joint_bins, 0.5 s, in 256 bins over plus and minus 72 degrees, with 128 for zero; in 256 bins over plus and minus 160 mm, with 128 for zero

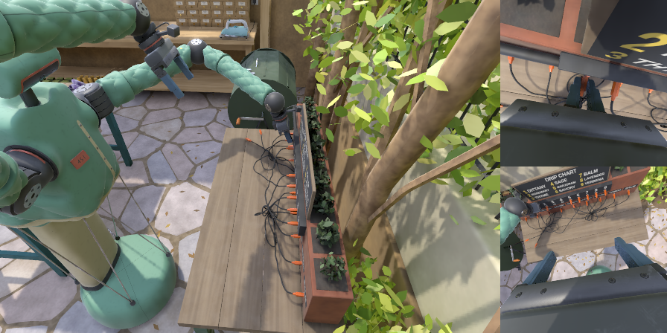R joints 154 26 -109 118 -65 73 83, 553 35 1382, 50 0 -87, 1 -100 0, 110. L joints 103 51 -111 95 80 -62 48, 909 345 960, 38 0 -92, 0 -100 0, 13. Torso joints 633. Base. Camera 817 -718 1761, -7 73 -68, 100 8 -1

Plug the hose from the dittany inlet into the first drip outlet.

128 128 128 128 128 128 128 255 129 129 127 130 124 131 131 0 128 128 128 128
